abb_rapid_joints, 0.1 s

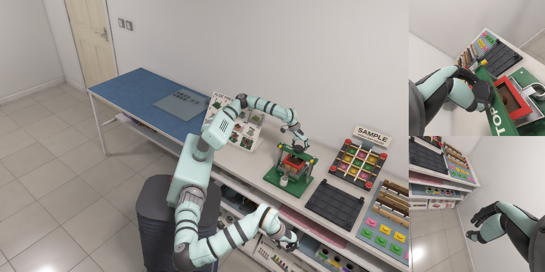R joints -8 107 54 105 131 -96 52, 459 -400 312, -1 0 -100, 100 8 -1, 17, tips 13 24 105, 20 54 105, 5 54 105. L joints 119 85 -93 95 119 -65 33, 603 290 234, 1 1 -100, -94 35 0, 44, tips 13 -11 105, 20 -67 105, 5 -67 105. Torso joints 156. Base. Camera 236 -1007 1240, -10 79 -61, 99 15 3
T_ROB_R: MoveAbsJ [-8.2,107.2,54.3,104.5,130.6,-96.4,51.9], vmax, fine, tool0;
T_ROB_R: g_MoveTo 17.5;
T_ROB_R: Set_thumb [13.0,24.2,104.5];
T_ROB_R: Set_index [19.8,54.3,105.2];
T_ROB_R: Set_middle [5.4,54.4,105.1];
T_ROB_L: MoveAbsJ [119.4,85.3,-93.4,95.2,119.1,-65.2,33.3], vmax, fine, tool0;
T_ROB_L: g_MoveTo 43.6;
T_ROB_L: Set_thumb [12.7,-10.9,104.6];
T_ROB_L: Set_index [19.8,-67.4,105.3];
T_ROB_L: Set_middle [4.8,-66.7,105.2];
Set_torso [155.7];
Set_base [0.0,0.0,0.0];

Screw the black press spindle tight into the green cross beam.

T_ROB_R: MoveAbsJ [-8.2,107.2,54.3,104.6,130.6,-96.6,52.0], vmax, fine, tool0;
T_ROB_R: g_MoveTo 17.8;
T_ROB_R: Set_thumb [13.1,24.0,104.5];
T_ROB_L: MoveAbsJ [111.9,82.9,-85.9,84.3,141.4,-71.0,-4.6], vmax, fine, tool0;
T_ROB_L: g_MoveTo 28.8;
T_ROB_L: Set_thumb [14.6,-35.9,99.7];
T_ROB_L: Set_index [18.4,-53.1,103.2];
T_ROB_L: Set_middle [4.8,-52.7,102.2];
Set_base [-0.1,0.1,0.0];
